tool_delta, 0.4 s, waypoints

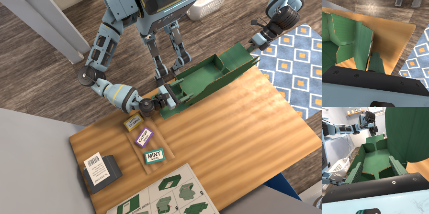R 68 652 267, 85 15 50, 51 -1 -86, 75. L 373 697 453, -49 82 -28, 71 57 41, 0. Base. Camera 1581, -8 96 26, 100 8 0

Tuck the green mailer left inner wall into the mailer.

R491502501500499503501 L498441491487500500501 B500500500
